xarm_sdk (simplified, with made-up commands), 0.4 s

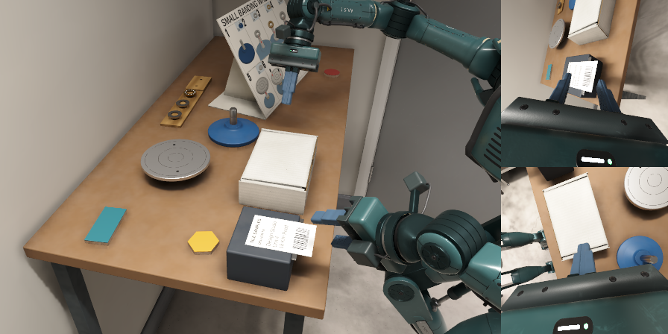R 544 -100 157, 5 52 -85, 100 -8 0, 0. L 408 275 128, 66 -51 -55, -64 -1 -77, 48. Base. Camera 421 780 609, 19 -79 -59, -97 -24 1
right.set_servo_cartesian([544.3, -100.2, 157.0, 179.8, -31.4, 85.3])
right.set_gripper_position(0)
left.set_servo_cartesian([407.6, 274.9, 128.3, -125.8, -19.3, -114.1])
left.set_gripper_position(371)
base.move(0.0, 0.0, 0.0)

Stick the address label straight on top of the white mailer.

right.set_servo_cartesian([544.2, -99.9, 156.9, 179.8, -31.4, 85.2])
right.set_gripper_position(2)
left.set_servo_cartesian([423.2, 264.5, 99.8, -125.8, -19.3, -114.7])
